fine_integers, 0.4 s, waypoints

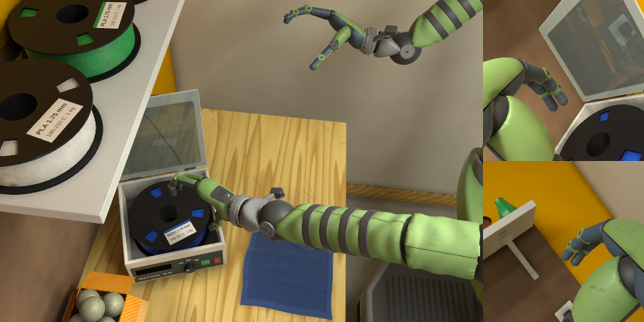R 663 -220 397, 86 49 -15, 51 -78 36, 118, tips 15 -28 141, 23 110 144, 6 110 144. L 862 153 202, 50 -14 -85, -75 42 -51, 101, tips 15 17 142, 23 -99 144, 6 -99 144. Camera 679 717 1122, 8 -61 -79, -99 -14 0
66301,-22044,39663,-20943,-9915,-19774,11810,1507,-2774,14083,2316,11015,14384,617,11043,14375,86195,15311,20206,-14043,23178,-5586,10079,1480,1691,14240,2318,-9901,14393,595,-9874,14368

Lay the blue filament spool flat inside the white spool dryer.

66281,-22063,39679,-20941,-9914,-19787,11810,1507,-2774,14082,2316,11015,14384,617,11042,14376,79555,15944,22858,-14042,23203,-5586,10096,1462,1790,14287,2327,-9921,14396,601,-9868,14374
